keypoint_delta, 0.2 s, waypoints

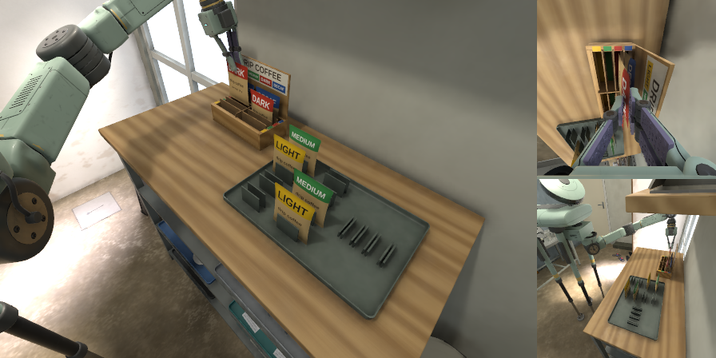R -93 306 788, 31 95 -6, 70 -18 69, 7. Base. Camera 502, 1 71 71, 100 -2 0

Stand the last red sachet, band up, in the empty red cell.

R500527500498500498504498504 B500500500
